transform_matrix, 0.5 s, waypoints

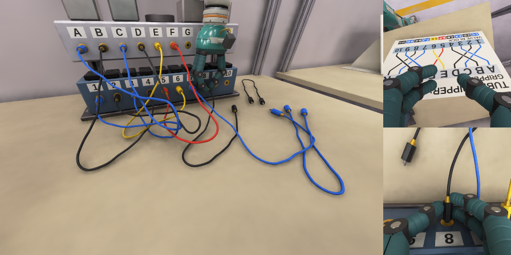R 558 -216 62, -2 6 -100, -8 100 6, 7, tips 0 -12 145, 12 11 147, -12 13 147. L 263 454 362, -1 1 -100, 30 95 1, 27, tips 0 22 146, 12 -21 147, -12 -21 147. Base. Head -20 35. Camera 190 -30 198, 77 -28 -58, -34 -94 0
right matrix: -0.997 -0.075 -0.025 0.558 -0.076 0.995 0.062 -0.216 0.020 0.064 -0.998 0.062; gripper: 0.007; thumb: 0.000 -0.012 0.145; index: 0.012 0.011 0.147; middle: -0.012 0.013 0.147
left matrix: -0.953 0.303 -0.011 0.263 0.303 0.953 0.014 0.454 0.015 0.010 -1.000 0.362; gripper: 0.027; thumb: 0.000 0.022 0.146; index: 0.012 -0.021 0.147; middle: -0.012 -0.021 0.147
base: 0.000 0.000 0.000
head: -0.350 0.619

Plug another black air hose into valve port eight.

right matrix: -0.997 -0.074 -0.022 0.574 -0.075 0.995 0.063 -0.218 0.018 0.065 -0.998 0.064; gripper: 0.000; thumb: 0.000 0.006 0.136; index: 0.012 -0.005 0.140; middle: -0.012 -0.002 0.140
left matrix: -0.956 0.293 -0.008 0.264 0.293 0.956 0.011 0.454 0.011 0.008 -1.000 0.362; gripper: 0.026; index: 0.012 -0.021 0.146; middle: -0.012 -0.022 0.146
